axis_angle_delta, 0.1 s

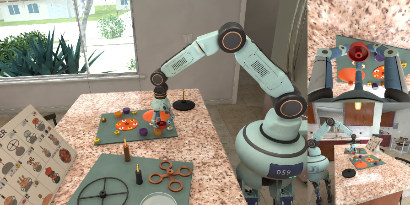R -126 -545 1001, 0 -1 -100, -19 -98 1, 47, tips 0 -32 146, 27 15 146, -28 16 146. Base. Camera 880 -532 1590, -91 -4 -42, -2 100 -6

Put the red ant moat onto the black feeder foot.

position: -4.9 1.9 1.0; rotation: 0.10 -0.02 -1.00 5.0; gripper: 3.3; thumb: 0.0 1.5 -0.5; index: -1.9 -1.1 -0.8; middle: 1.9 -1.1 -0.8
base: 0.0 0.0 0.0
